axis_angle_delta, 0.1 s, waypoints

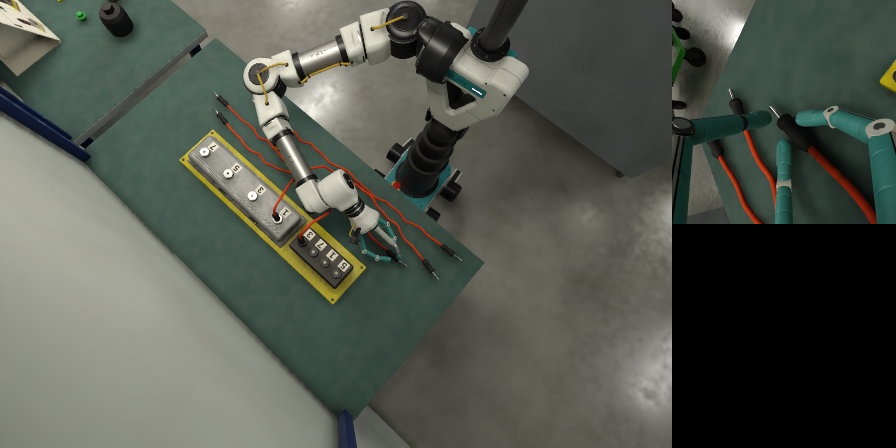R 464 113 27, 4 77 -64, -4 -64 -77, 27, tips 0 -21 199, 17 10 199, -16 9 199. Camera 717 91 1141, -19 -15 -97, -61 79 0

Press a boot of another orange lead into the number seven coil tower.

position: -0.1 0.4 -1.0; rotation: -0.85 -0.40 0.33 0.2; gripper: 1.5; thumb: 0.0 0.4 -0.1; index: -0.4 -0.3 -0.1; middle: 0.4 -0.2 -0.1
